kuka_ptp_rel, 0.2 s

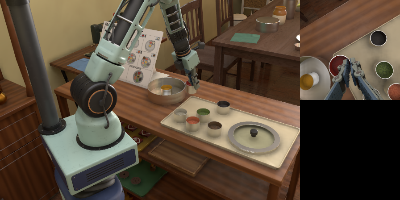R joints 2 34 30 110 -55 28 -116, 557 177 974, 36 2 -93, 6 -100 1, 5. Torso joints 420. Base. Camera -225 -736 1617, 44 74 -51, 84 -54 -6

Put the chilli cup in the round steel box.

PTP_REL {A1 -4.20, A2 1.99, A3 1.41, A4 -5.14, A5 1.48, A6 4.85, A7 0.51}
GRIP(0.0)
